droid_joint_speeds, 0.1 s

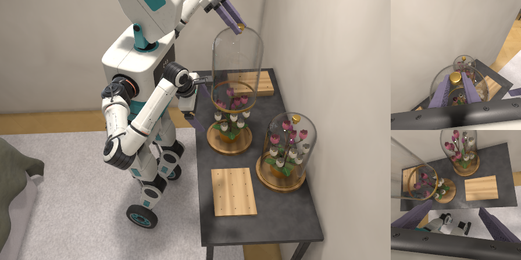R joints 102 59 -56 114 -65 101 -123, 385 -190 444, 21 37 -91, 18 -92 -33, 128. L joints 139 30 -72 100 96 -100 64, 427 84 637, 74 -14 -66, -19 -98 0, 31. Torso joints 384. Base. Camera 677 -1008 1336, -24 61 -75, 93 36 -1

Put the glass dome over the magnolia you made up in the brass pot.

[-0.01, 0.02, 0.00, 0.01, 0.00, -0.01, -0.01, 0.00, -0.24, 0.19, -0.12, 0.63, -0.12, 0.23, 0.39, 0.83, 0.003, 0.000, 0.000, 0.00]
